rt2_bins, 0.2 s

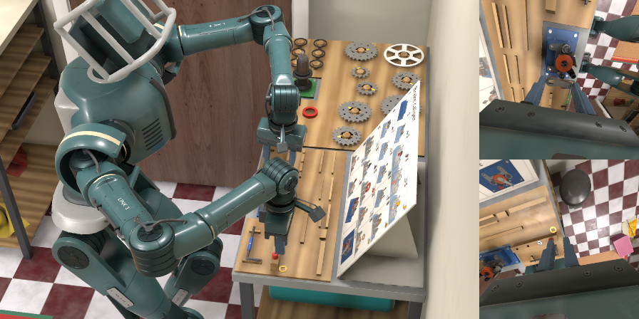R 454 -247 111, 0 0 -100, -8 -100 0, 17. L 411 25 103, -9 3 -100, -99 10 9, 50. Base. Camera 630 -1411 1428, -16 73 -67, 98 17 -5

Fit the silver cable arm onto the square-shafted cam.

0 128 128 128 128 128 128 215 117 109 128 135 129 189 159 128 128 128
